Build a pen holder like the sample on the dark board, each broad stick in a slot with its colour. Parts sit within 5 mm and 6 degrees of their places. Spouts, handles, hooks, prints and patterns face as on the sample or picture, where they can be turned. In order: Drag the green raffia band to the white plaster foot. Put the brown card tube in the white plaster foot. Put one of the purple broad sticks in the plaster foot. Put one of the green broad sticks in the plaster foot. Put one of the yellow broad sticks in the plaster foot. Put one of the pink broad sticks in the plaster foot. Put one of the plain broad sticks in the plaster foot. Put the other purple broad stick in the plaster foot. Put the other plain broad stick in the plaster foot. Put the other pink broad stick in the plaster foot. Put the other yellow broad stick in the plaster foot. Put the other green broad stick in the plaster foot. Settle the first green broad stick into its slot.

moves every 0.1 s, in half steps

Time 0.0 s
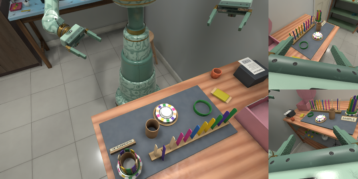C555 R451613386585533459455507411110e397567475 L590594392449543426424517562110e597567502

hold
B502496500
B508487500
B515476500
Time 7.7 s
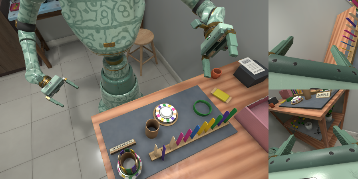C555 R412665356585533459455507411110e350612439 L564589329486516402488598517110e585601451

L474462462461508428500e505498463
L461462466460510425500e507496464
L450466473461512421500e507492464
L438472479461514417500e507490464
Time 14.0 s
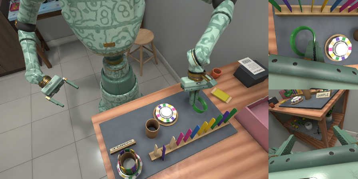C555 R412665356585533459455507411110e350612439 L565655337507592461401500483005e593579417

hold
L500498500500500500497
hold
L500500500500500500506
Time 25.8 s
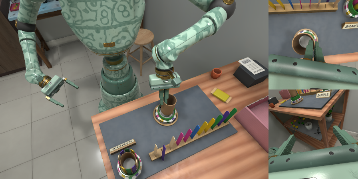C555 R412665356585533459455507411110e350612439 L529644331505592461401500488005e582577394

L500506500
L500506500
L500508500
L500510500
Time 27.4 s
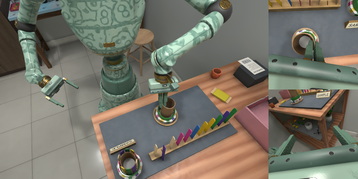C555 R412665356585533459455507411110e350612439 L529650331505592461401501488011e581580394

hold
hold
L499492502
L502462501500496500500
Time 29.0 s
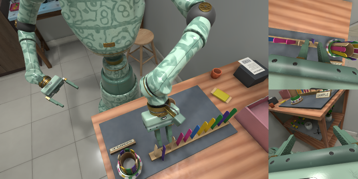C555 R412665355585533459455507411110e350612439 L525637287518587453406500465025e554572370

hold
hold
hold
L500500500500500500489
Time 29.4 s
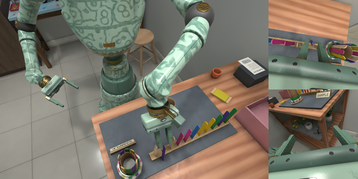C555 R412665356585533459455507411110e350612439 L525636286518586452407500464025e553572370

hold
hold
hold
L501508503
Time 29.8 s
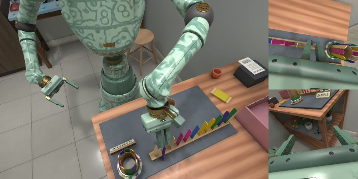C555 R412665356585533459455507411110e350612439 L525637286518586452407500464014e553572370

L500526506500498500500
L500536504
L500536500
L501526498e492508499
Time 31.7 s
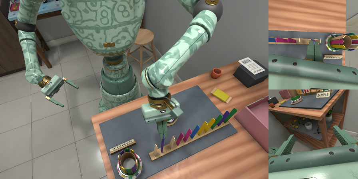C555 R412665356585533459455507411110e350612439 L523633293510587451402501480000e560568372

L484484560504538500500
L499488559504538500500
L525494554504536500500
L543498550504538500500
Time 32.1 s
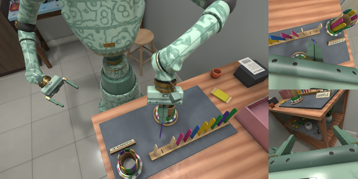C555 R412665356585533459455507411110e350612439 L525631305497588452400501509000e572566380

L548500548504538500500
L549500546507538498500
L549500546507538498500
L547498545504536500500
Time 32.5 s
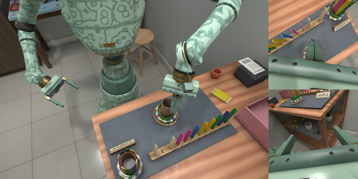C555 R412665356585533459455507411110e350612439 L536630315485590458407501537000e584564392

L547500545504536500500
L540500543504538500500
L529502537504538500500
L515504529505536498500
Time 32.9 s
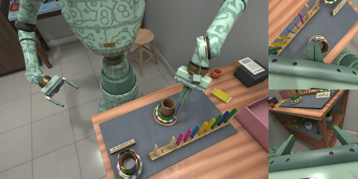C555 R412665356585533459455507411110e350612439 L543631324474591467421500562000e591562402

L499504521505536498500
L491502512503528499500
L494502504502514501500
hold
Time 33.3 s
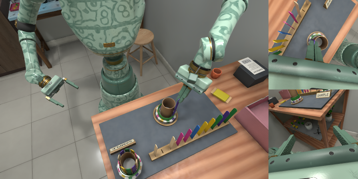C555 R412665356585533459455507411110e350612439 L542631326469591473433499574000e591562402

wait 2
L499498502
L496500505499500497500
L492500505500502496500
L491500507
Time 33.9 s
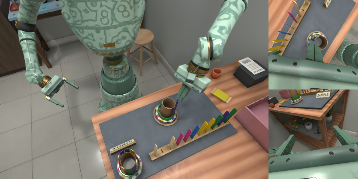C555 R412665356585533459455507411110e350612439 L541631327470592473433500574000e590562402

L494504504501500498500
L499510502
L500512500
L500510500
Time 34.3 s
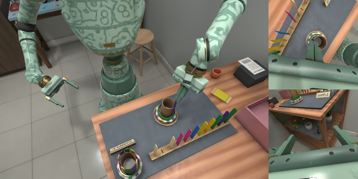C555 R412665356585533459455507411110e350612439 L541633327471592474433500574000e590563402

L500510500
L502510501
L501510503
L499510502
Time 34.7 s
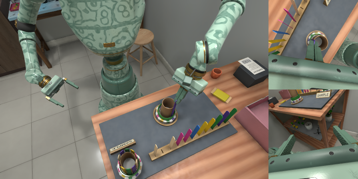C555 R412665356585533459455507411110e350612439 L541635327471592474433500574000e590564401

L500510500e498496495
L500510500e498496495
L500510500
L500512500
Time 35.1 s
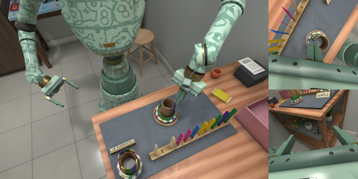C555 R412665356585533459455507411110e350612439 L541638327471592474433500574000e590564401

L500510500
L500510500
L500510500
L500510500
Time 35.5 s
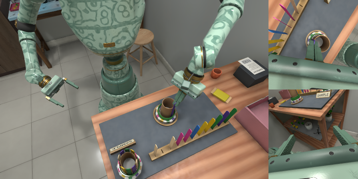C555 R412665356585533459455507411110e350612439 L541641327471592474433500574000e589565400

L500510500
L500510500
hold
hold
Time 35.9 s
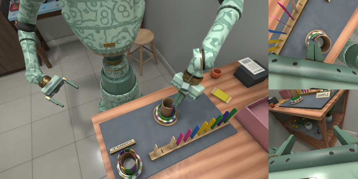C555 R412665356585533459455507411110e350612439 L541642327471592474433500574000e589566400

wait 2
L500498500500500500522
hold
L500500500
hold
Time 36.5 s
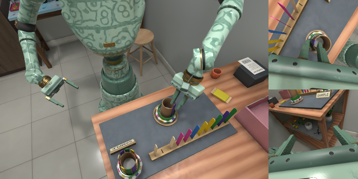C555 R412665356585533459455507411110e350612439 L541642327471592474433500574022e589566400

L502488501500496500500
L503456499500484500500
L508438496498472499500
L526456493498466499500
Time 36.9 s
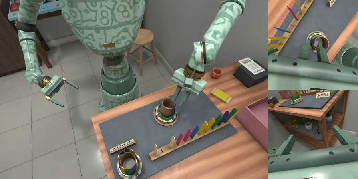C555 R412665356585533459455507411110e350612439 L541635327475592470425501566022e590563402

L545484487499464502500
L553496484499464502500
L556496482500462500500
L553496484500462500500
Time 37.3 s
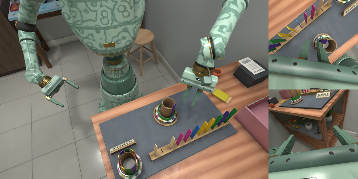C555 R412665356585533459455507411110e350612439 L552632324483592464409500542022e592562405

L553498484498464499500
L554500486498464499500
L554500486497462501500
L554500486499464502500
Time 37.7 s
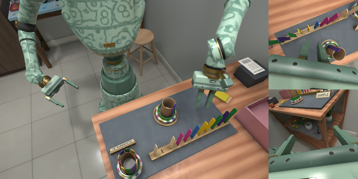C555 R412665356585533459455507411110e350612439 L565632320494591460401500515022e593562406

L554502486500464500500
L552504486498462499500
L552508487498462499500
L549508489498464499500
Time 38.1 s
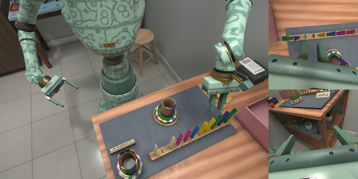C555 R412665356585533459455507411110e350612439 L577633317505591459401500486022e592563406

L540516491500464500500e492500486
L523536496500464500500
L507546498498470499500
L501540503498484499500
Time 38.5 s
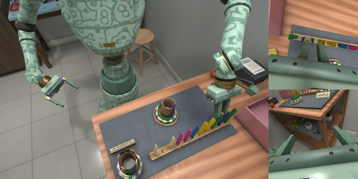C555 R412665356585533459455507411110e350612439 L582641316516591462408499461022e590566402

L501524503
hold
hold
L498500499
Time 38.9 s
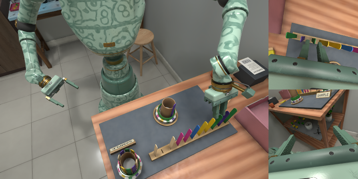C555 R412665356585533459455507411110e350612439 L583644316517591462409499459022e589567402

hold
L500500500500500500478
hold
hold
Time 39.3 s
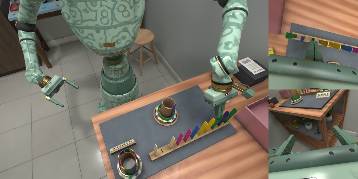C555 R412665356585533459455507411110e350612439 L582644316517591462409499459000e589567401

hold
L501486503500496500500
L499450502500490500500
L495424509503484499500
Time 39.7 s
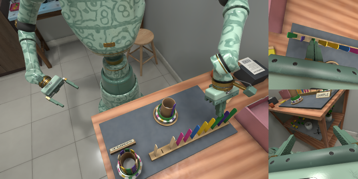C555 R412665355585533459455507411110e350612439 L582639316518591462410499456000e590565402

L484438532502474501500
L468466546500466500500
L449486532500464500500
L433494513502462501500
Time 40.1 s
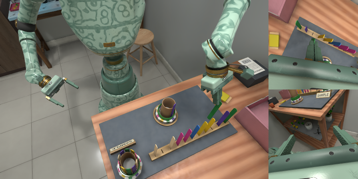C555 R412665356585533459455507411110e350612439 L575630323526591468423499436000e591561403

L425498500502462501500
L423500495502462501500e456496434
L424500493502462501500
L426498492502464501500
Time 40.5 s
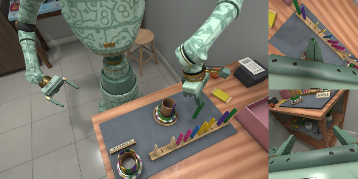C555 R412665356585533459455507411110e350612439 L559630322534591478445500416000e582561389

L426500493502464501500
L426500493502464501500
L428500492500464500500e436492448
L432500494500464500500e433490451
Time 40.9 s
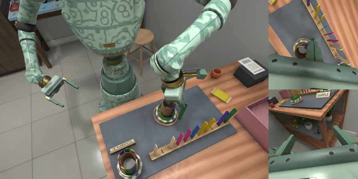C555 R412665356585533459455507411110e350612439 L542630320539592489471501404000e568561377

L441500499499464502500e440498460
L453502506499462502500e456506475
L474504514499462502500
L490504515502468501500
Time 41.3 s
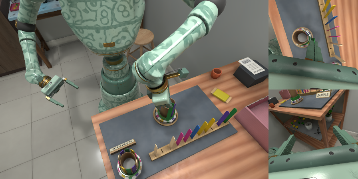C555 R412665356585533459455507411110e350612439 L532630321540592501499501400000e558561371

L498502510502484501500
L500500504500496500500
hold
hold
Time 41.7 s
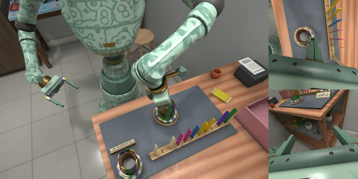C555 R412665356585533459455507411110e350612439 L532631322540592504507502400000e557562370

hold
L500500504499498502500
L503500510
L504500512497498501500
L504500512497496503500
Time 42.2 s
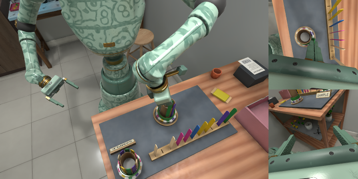C555 R412665356585533459455507411110e350612439 L532631324539592504508501400000e559562371

L504504508
L503508503
L504510501
L504510501
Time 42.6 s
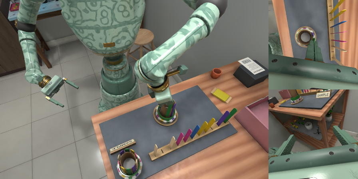C555 R412665356585533459455507411110e350612439 L533632325538593504510500400000e561563372

L504510501
L504510500
L503510499
L502510501
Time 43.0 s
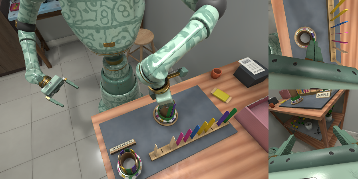C555 R412665356585533459455507411110e350612439 L534635325538593504510500400000e561565372

L504510501
L504510501
L502510501
L500510500
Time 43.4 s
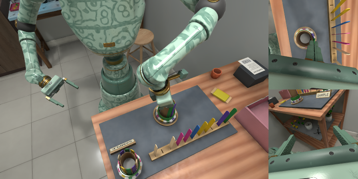C555 R412665356585533459455507411110e350612439 L534637325538593504510500400000e561566373

L500510500e495498496
L500510500e495494496
L499510502e495498496
L499510502e498504499
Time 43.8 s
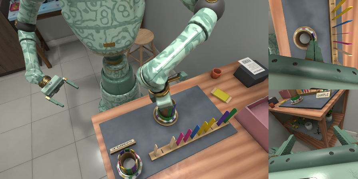C555 R412665356585533459455507411110e350612439 L534640325538593504510500400000e560566372

L500510500
L500510500
L502508501
hold
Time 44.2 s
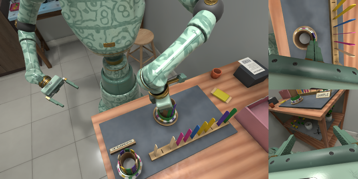C555 R412665356585533459455507411110e350612439 L534642325538593504509500400000e560567372

hold
hold
hold
L500498500501500498522
hold
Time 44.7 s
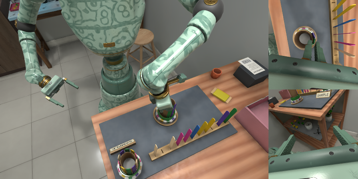C555 R412665356585533459455507411110e350612439 L535642325538592504510500400022e560567372

hold
hold
L499492502498502499500
L500460500498514499500
